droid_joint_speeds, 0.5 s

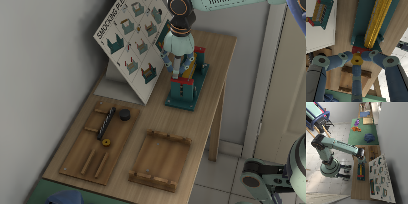R joints 6 1 101 7 61 -172, 445 -21 127, 7 8 -99, -96 29 -5, 19, tips 0 -18 146, 15 9 146, -15 8 146. Torso joints 81. Base. Camera 171 927 1051, 24 -64 -73, -95 -31 -4

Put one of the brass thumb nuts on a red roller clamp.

[-0.01, 0.01, 0.06, -0.01, -0.09, 0.00, 0.97, 0.000, 0.006, -0.003, -0.005, -0.003, -0.004, 0.006, -0.002, -0.002, 0.000, 0.000, 0.000, 0.000]
